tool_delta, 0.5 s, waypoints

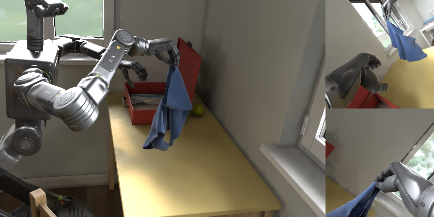R 67 350 1154, 60 75 26, 69 -66 30, 0, tips 14 39 125, 22 49 125, 3 48 126, -12 47 122, -28 48 110. L -82 566 1482, 54 74 -40, -60 67 44, 60, tips 15 -9 124, 21 -84 125, 4 -84 125, -13 -84 121, -28 -86 110. Base. Camera 818, 3 43 90, 100 -8 0

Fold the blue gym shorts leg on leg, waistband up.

R503517482500500500500t504530487i497484493m502493496r500500500l500500500 L500500499500500500501t501500500i500501500m500500500r500501500l500501500 B500500500
